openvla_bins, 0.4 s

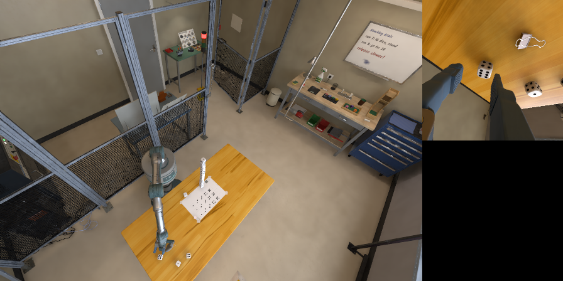R -424 977 1535, -12 87 47, 99 15 -1, 57. Base. Camera 1926, 8 -61 -79

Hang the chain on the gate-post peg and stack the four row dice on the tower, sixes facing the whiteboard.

122 161 146 129 129 130 162 128 128 128
